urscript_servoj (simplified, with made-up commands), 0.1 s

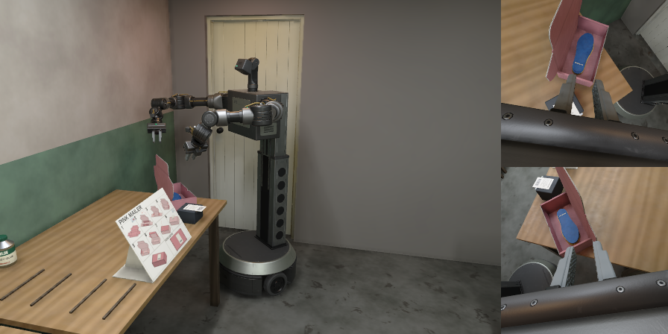R joints 84 52 -82 97 -50 16 69, 597 -216 319, 24 69 -68, 94 -33 0, 26. L joints 97 51 -100 88 -53 35 52, 576 261 321, 4 -67 -74, -100 -5 0, 26. Torso joints 744. Base. Camera 1276 1989 816, -50 -82 -28, -85 52 1
right: servoj([1.4649, 0.9086, -1.4314, 1.6907, -0.8809, 0.2850, 1.2028])
right: rq_move(194)
left: servoj([1.7015, 0.8900, -1.7533, 1.5419, -0.9327, 0.6108, 0.9036])
left: rq_move(195)
set_torso([0.744])
set_base([0.000, 0.000, 0.0000])

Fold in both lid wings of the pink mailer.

right: servoj([1.4480, 0.7545, -1.5022, 1.4250, -0.8897, 0.4345, 0.9850])
left: servoj([1.6615, 0.7558, -1.8222, 1.2481, -0.9235, 0.7615, 0.7378])
